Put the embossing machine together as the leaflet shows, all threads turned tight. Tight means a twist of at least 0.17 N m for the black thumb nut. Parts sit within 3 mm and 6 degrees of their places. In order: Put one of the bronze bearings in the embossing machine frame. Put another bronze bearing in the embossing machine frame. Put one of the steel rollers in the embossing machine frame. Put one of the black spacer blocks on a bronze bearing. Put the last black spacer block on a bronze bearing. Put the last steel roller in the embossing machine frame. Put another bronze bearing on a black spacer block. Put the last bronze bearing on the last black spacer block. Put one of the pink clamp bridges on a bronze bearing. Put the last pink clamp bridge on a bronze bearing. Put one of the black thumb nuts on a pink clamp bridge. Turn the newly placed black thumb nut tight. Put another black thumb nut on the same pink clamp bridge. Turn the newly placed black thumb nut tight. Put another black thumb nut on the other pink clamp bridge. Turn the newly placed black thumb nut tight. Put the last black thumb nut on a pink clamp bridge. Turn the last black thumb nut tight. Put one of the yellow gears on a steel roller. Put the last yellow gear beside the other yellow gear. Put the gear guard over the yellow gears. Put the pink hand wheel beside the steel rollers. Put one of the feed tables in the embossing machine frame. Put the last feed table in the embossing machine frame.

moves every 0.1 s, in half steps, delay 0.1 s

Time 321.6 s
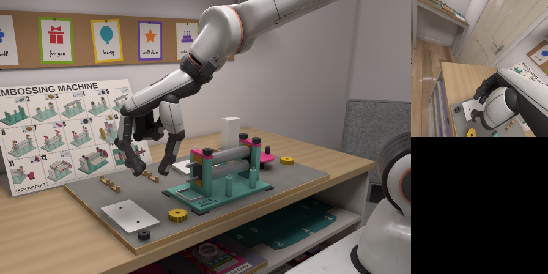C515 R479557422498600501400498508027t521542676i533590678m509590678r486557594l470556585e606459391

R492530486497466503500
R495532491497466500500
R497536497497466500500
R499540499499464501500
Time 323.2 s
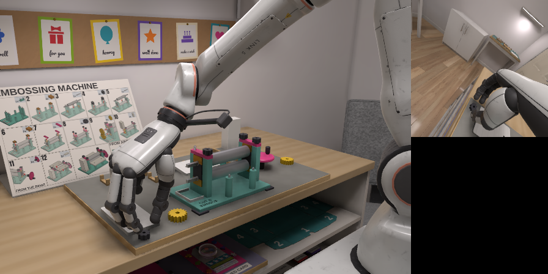C515 R476583418498600499427498432027t521542676i533590678m509590678r486557594l470556585e574461406

R503522500
R501522501
R503516500
R503508500
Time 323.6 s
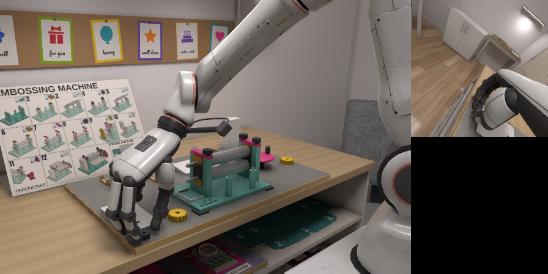C515 R476588418498600498427498432027t521542676i533590678m509590678r486557594l470556585e572462407

R503502500500502500500
hold
Rt500503500i500497500m500496499
Rt500504500i500496500m500494499
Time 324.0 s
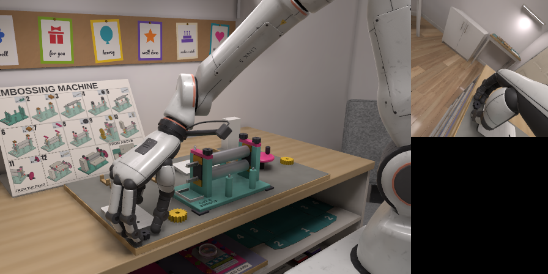C515 R476589418498600499426498433027t521542676i533590678m509590678r486557594l470556585e571462408

Rt500504500m500495500
Rt500504500i500496500m500496500
Ri500496500m500496500
Rt500499500i500496500m499500500
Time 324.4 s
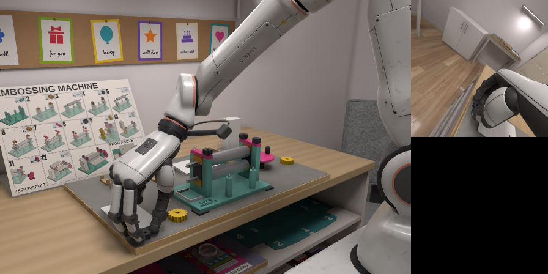C515 R476589418498600499426498433018t521546677i533586678m509585678r486557594l470556585e571462408

Rt500501500i500501500m500499500
Rt501506498i500500499m500498499r500500498l500500498
Rt501510498i500499499m500497499r500500496l501500496
Rt501507498r500500496
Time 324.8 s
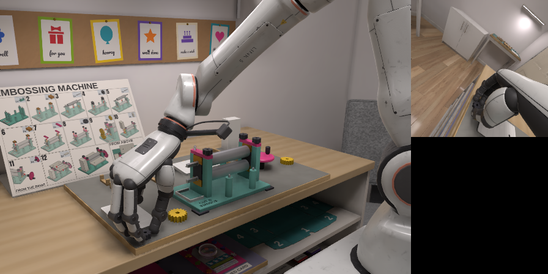C515 R476589418498600499426498433017t521547676i534586678m509584678r486557593l470556584e571462408

Ri499497500r500500496l501501496
Ri499496499m500496498r500500496l501501496
Rr500500496
Rt500506499r500501496l500501497
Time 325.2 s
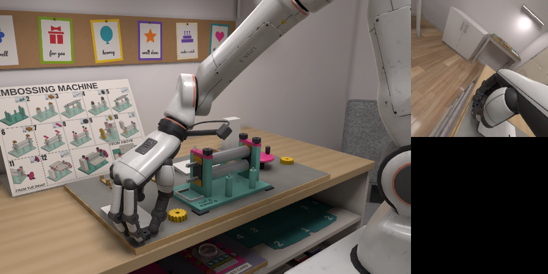C515 R476589418498600498426498433016t522548676i533585678m509584678r486557587l470557579e571462408

Rr500501496l500501497
R501490501500498500500t500508498r500501496l500501497
R504470504r499501496l500501497
R507446513500494500500t501508498l500501497
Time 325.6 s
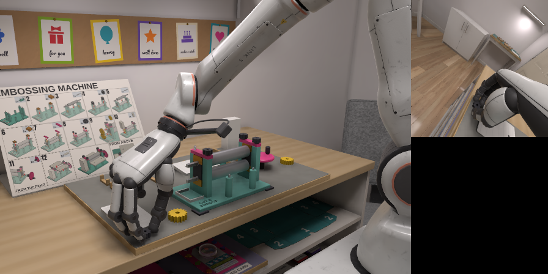C515 R476587418498600498427498432015t521548676i534585678m509584677r486558583l470558575e571462407

R512426527500488500500m500496499r499502498
R518412541500484500500t501508498i499496499l500501499
R522402549499480499500t501509498r500502499
R524402554499478499500m499495498r500502499
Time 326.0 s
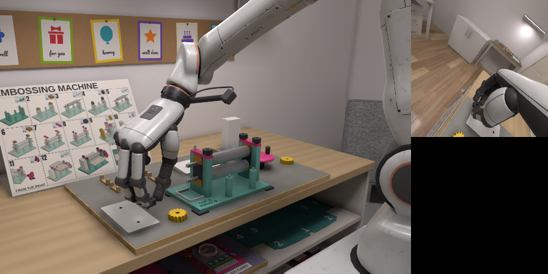C515 R479570425497600498434497425015t521548676i533585678m509584678r486559580l469559573e577461406

R527410566500478497500
R532424577500478497500
R538450591499480496500
R543474603499480496500
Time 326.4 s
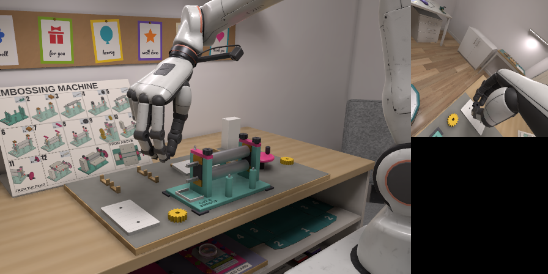C515 R485552440497600498447497415015t521548676i533585678m508584678r486561579l469560572e578461408

R546492608500478497500
R543504606502478496500
R540508597502480496500
R535514583502484496500
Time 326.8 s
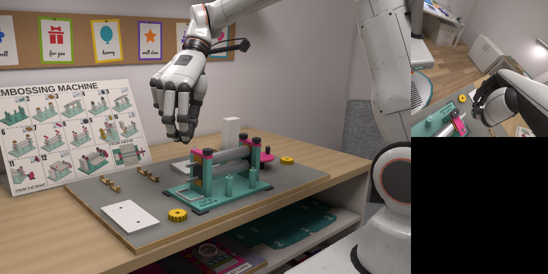C515 R494551463498600497461497408015t521548677i533585678m508584678r486561579l469560572e572465420

R526522556502490496500
R515524530500494497500
R507514513501496499500
hold
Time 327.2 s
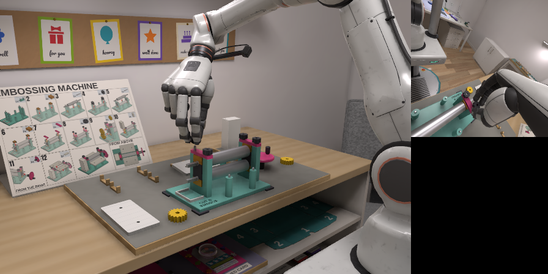C515 R499555473499600497468496405015t521548677i533585678m508584678r486561579l469560572e568469429

hold
hold
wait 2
R503498497
hold
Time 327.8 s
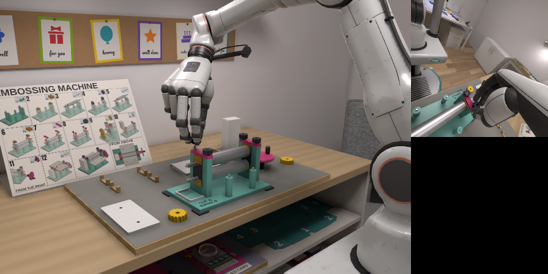C515 R499555474500600497468497405015t521548677i533585678m508584678r486561579l469560572e567469429

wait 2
R501500499
R500502500500500497500
R500504500
R503506500499498499500
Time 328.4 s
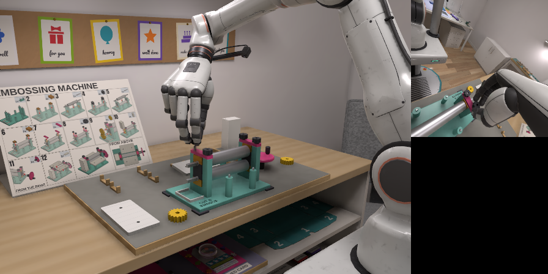C515 R499555474500600497468498405015t521548677i533585678m508584678r486561579l469560572e567470430

R504506499
R503506500500500500500
R501508499
R503508497
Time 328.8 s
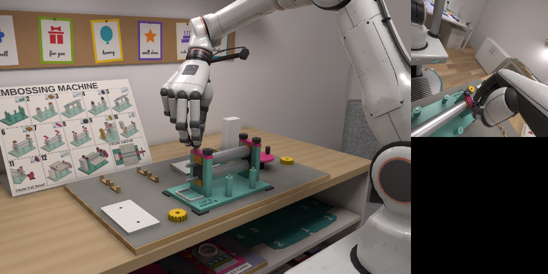C515 R499557474501600497469497405015t521548677i533585678m508583678r486561579l469560572e566470430

hold
Rt500508497
hold
hold
R506500500501528501500
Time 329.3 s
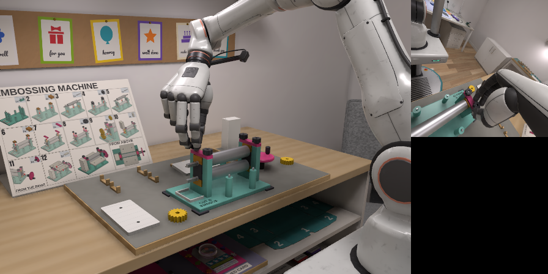C515 R499558473501600497469497405015t521548676i533585678m508583678r486561579l469560572e566470430

R507500502501554504500t501515496i499493498m500493497r500500501l501499501
R507498499501564504500t502523492i498488496m500489495
R506498500501560501500t502518495i499491497m500491496
R506496500501538501500t501505499i500497499m500497499r500500499l500501499
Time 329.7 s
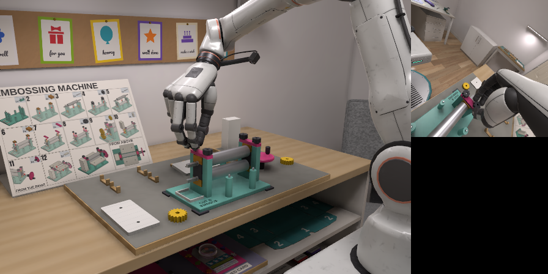C515 R499558473499600497440497420014t520549676i533584678m509584678r486560580l469559573e573466425

Rt501498500i500501500m499500500
Rt501497500i499502500m500501500
Rt501497500i499502500m500501500
R501500499t500497500i500503500m500502499
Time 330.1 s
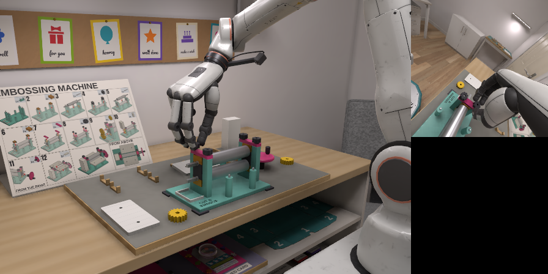C515 R499558474499600498427497431017t520547676i534586678m508586678r486560580l469560572e577464421

R500500497t500494500i500506500m500506499r500499502l500499502
R497502494t501488501i500512500m500513499l501497504
R497502494r500498508l501497508
R497500494m500507500l501499504
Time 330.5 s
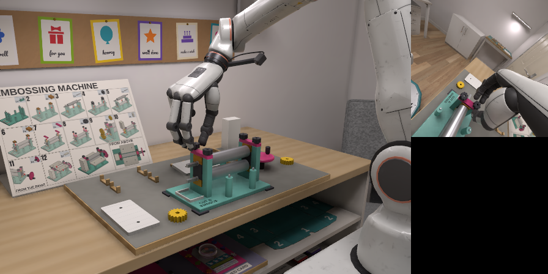C515 R499559473498600498428497431031t520541676i533593678m508593678r486559581l469558574e577464420

R497500494l500500502
R497500494r500500503l500500502
R497498494r500500503l500500504
R496498493l501500502
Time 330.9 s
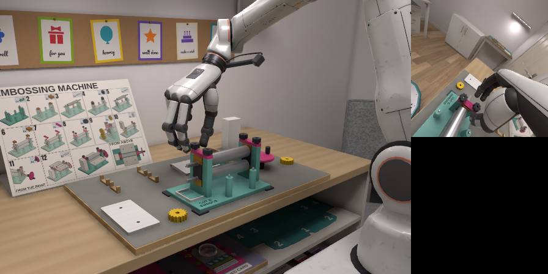C515 R498559472499600498428497431045t521534677i533599678m509600677r486558588l469557579e576464420

R496498490r499500503l501500502
R499496484r499500503l501500502
R502496476
R496496470r500499502l500499502
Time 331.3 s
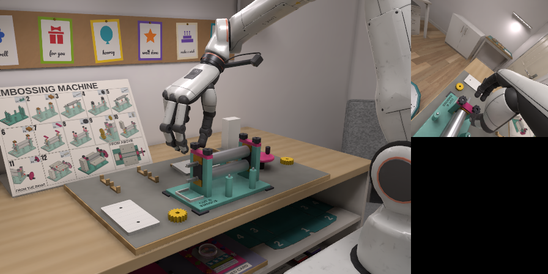C515 R497559470499600498428498431046t520532677i533599678m509600677r486558592l470557583e577463419

R488498470t502504499
R479498476
R475498483t500511498l501500500
R472500497t497514498l501500500
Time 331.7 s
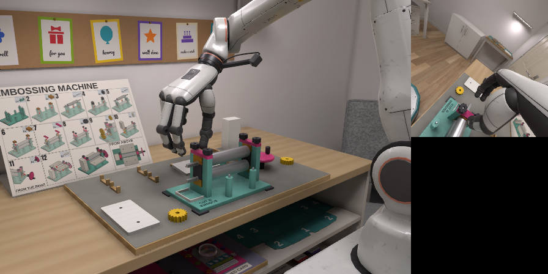C515 R495559465499600498427498431054t525524678i533599678m508600677r486557594l469556585e577462416

R473500512t493512498
R481500524t489508499
R491500531t486502500
R508500531t489495501
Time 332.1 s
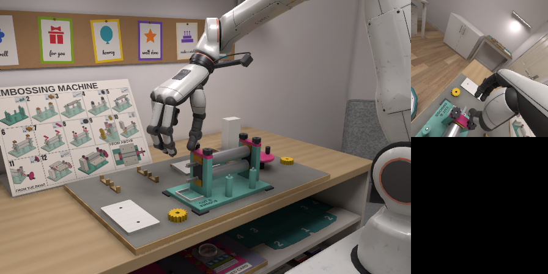C515 R490559465499600497427498432035t527543675i533600678m508600677r486557594l470556585e575464418

R521502524t493490501
R529500513t497487502
R532502502t501484503
R529500489t505485503
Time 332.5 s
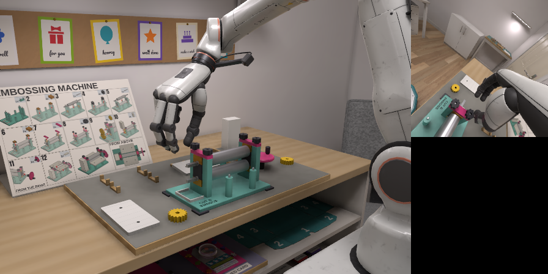C515 R492559470498600498428497431035t512543674i533600678m508600677r486557594l470556585e574464421

R522500476t509490502
R509500472t512497501
R498498472t512503501
R485498478t511508500
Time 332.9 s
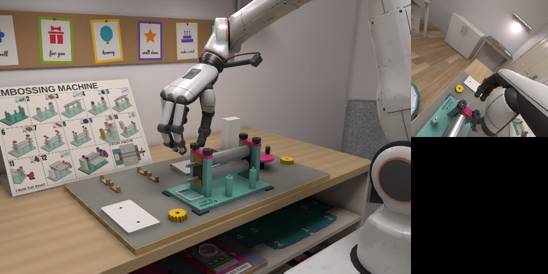C515 R496559467498600498428498431056t515522677i533600678m508600677r486557594l470556585e577463417

R476498484t507512500
R473500498t502515499
R474500511t496517499
R485500522t494511498
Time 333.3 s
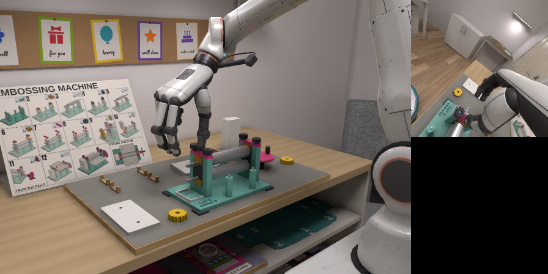C515 R492559464499600498427498432050t532528678i533600678m508600677r486557594l470556585e576463417

R494500528t486511498
R502500531t483508499
R511500529t479504500
R515498522t475500500
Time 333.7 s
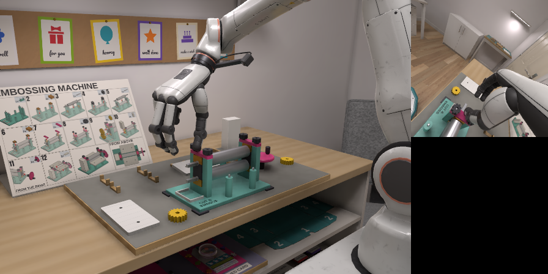C515 R491559467499600497426497433039t542540675i533600678m508600677r486557594l470556585e574464420

R520498512t472494501
R518498502t470489501
R513496496t473485501
R502496490t471483500
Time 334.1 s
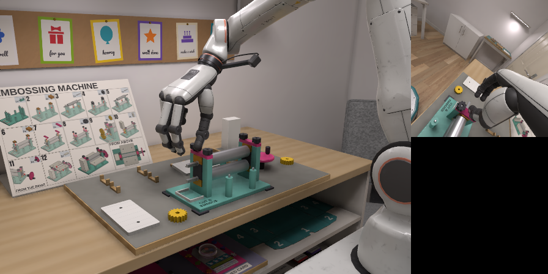C515 R495559467499600497426497432031t531547674i533600678m508600677r486557594l470556585e577463418

R492496489t473483499
R479496492t476488498
R470498498t483497498
R467500509t485507498
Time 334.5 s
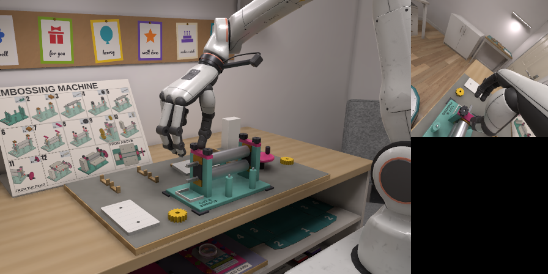C515 R495559464499600498426498432057t516521677i533600678m508600677r486557594l470556585e578462416

R469500514t490518498
R481500515t499523498
R498498521t510515500
R512498524t516504502
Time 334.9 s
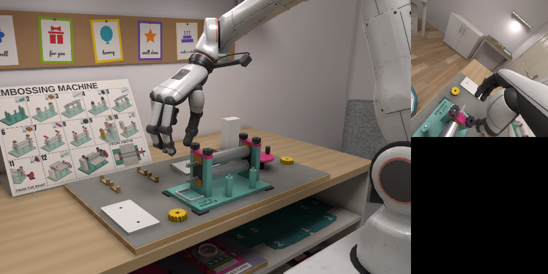C515 R489559467499600498427498431048t502530674i533600678m508600677r486557594l470556585e574464419

R521498516t517499502
R527498505
R528500495t510497501
R524498482t512499501
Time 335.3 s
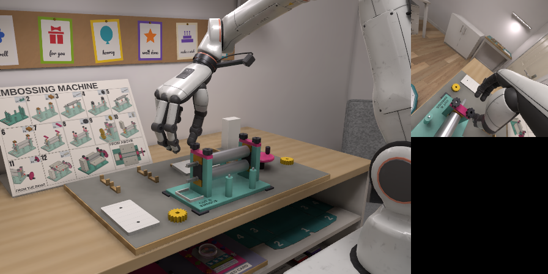C515 R492559471498600498428497431045t512534675i533600678m508600677r486557594l470556585e575464421

R518498472t513502501
R503498469t511506500
R489498471t507509500
R481498480t502509499
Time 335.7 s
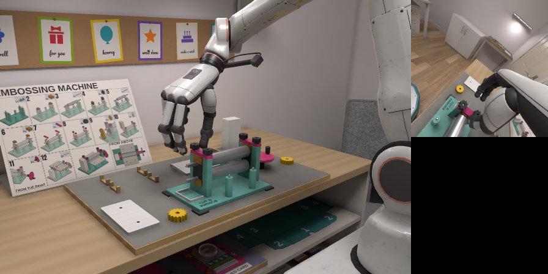C515 R496559467498600498428497431051t525527677i533600678m508600677r486557594l470556585e578462417

R476498490t499509499
R476500504t496507499
R478500515t493505499
R485500525
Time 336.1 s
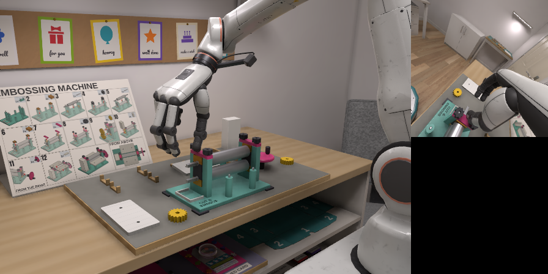C515 R492559464499600498427498431042t533536676i533600678m508600677r486557594l470556585e576463417

R498500530t488496500
R512502527t488491501
R522500523t492492502i500497500m500498500
R521488516t497491504i500495500m500493501
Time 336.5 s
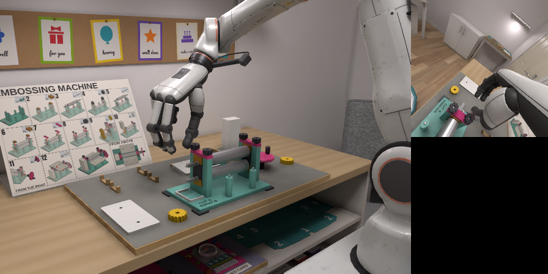C515 R490559468498600497427497431029t523550673i533600678m508600677r486557594l470556585e574464420

R515478507t503493504m500496500
R521476505t505495503i500495500m500495500
R530478508t504497501i500499500m500499500
R535490511t503505499i500498499m500496499r500500499l500500499
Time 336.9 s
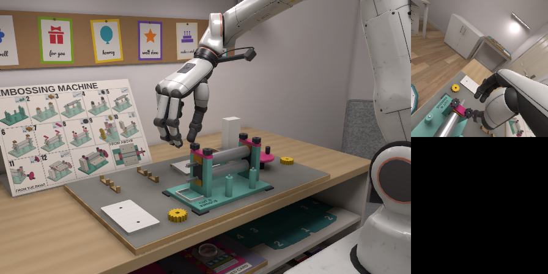C515 R493555471498600498428497431031t518542676i533594678m508595678r486557594l470556585e575464420

R534506512t502512497i500495499m500494498r500500496l501500496
R521522508t501500500i500498500m500498500r501500500l501500500
R508530503t500499500i500501500r500500501
R500520500t499493502i500501501
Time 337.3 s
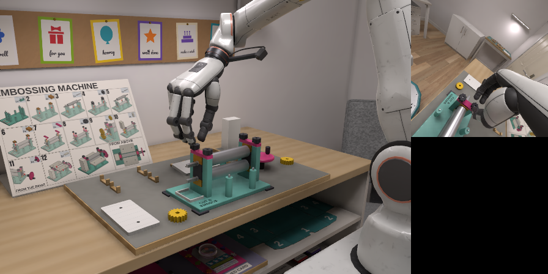C515 R499556474498600498428497431019t522550675i533590677m508589677r486557591l470556582e577463420

R500506497l500500501
hold
Rt500499500
R503498500500504500500
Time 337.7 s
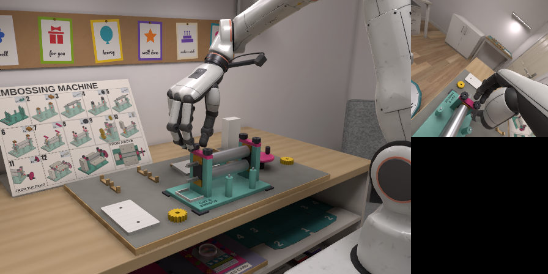C515 R499559473498600498428497431027t521543677i533591678m508591678r486557594l470555584e577464421

R503498500500524500500
R501498499500542500500t500503500i500497500m500498500
R503498497501532501500t500505500i500494500m500496500
Rt500505500m500495500
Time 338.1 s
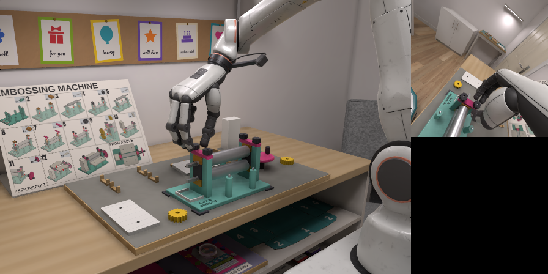C515 R499559474499600498417498444026t521543677i533591678m508591678r486557594l470555584e579462417

Rt500505500i500494500m500495500
Rt500504500i500499500m500501500
Rt500500499i500498500m500499500
R503498500t501509497i499494498m500495498r500500499l500500499
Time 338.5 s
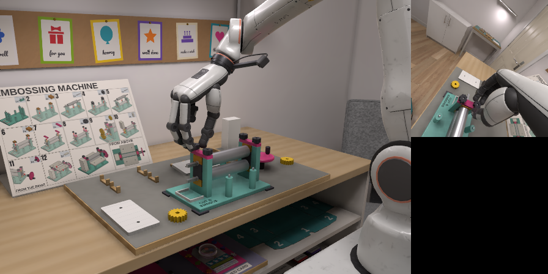C515 R499559473498600498414497448017t521548677i534586679m508587678r486557594l470555584e581462415

Rt502517494i498489496m500490496r500500496l501500496
Rt501517495i498489496
Rt501517495r500500496l501501496
R503498500500506500500t502517495r500500496l501501496
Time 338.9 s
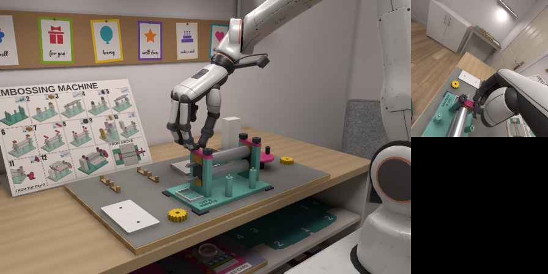C515 R499559473498600499415497448014t521550676i534585678m509586677r486557590l470556581e581462415

R501498499500530500500i498489497r500501496
R503498497500556500500t502518494i498489496r500501496l500501497
R503496497500568500500t502519493i498488496m500491496r500501496l500501497
R503498497501570501500t503522492i498487495m500490496r500501496l500501497
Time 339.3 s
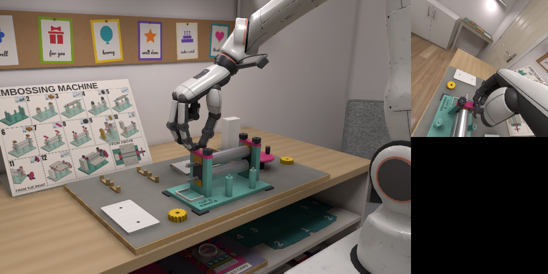C515 R499559473498600498405498469014t521550676i534584678m509586677r486557586l470557577e585460409

R503498497501564501500t503524491i497486495m499489495r500501496l500501497
R503496497503558500500t503523492
R503498497503552500500r499502498l500501498
R501498499503546500500t504523492
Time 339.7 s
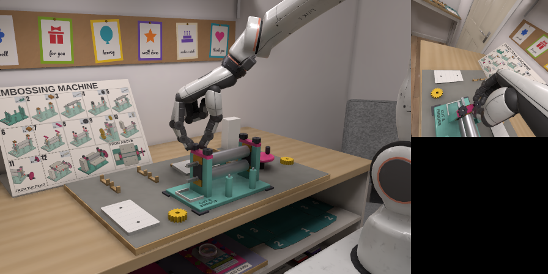C515 R499559473498600499402498517013t521551676i534584678m508585677r486558581l469558574e593458396

R501498499503542500500
R501498499503538500500r500502499
R501498499503522500500
hold
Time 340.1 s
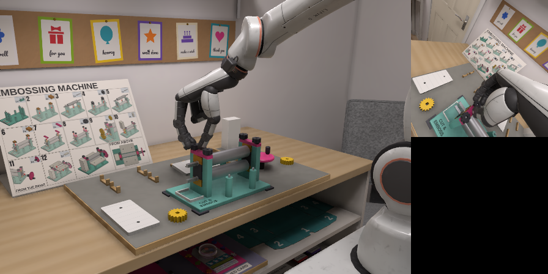C515 R499559473498600500413498549013t521551676i534584678m508585677r486560580l469559572e598459390

R501498501
R501498501500500500500
R503498500500502500500
R503498500500514500500
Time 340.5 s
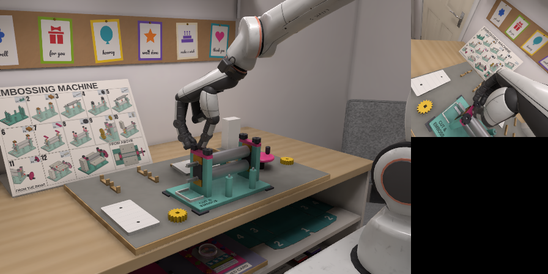C515 R499559473498600501414498551013t521551676i534584678m508585677r486561580l469559572e599459390

R503498500500528500500
R503498500500534500500
R503498500500534500500
R501498499500534500500
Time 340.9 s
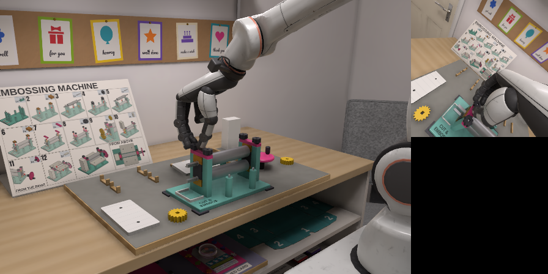C515 R499559472498600501424498565013t521551676i534585678m508585677r486561580l469559572e601459389

R501498499501536499500
R501498499501536499500
R501498501500538500500
R501498501500548500500
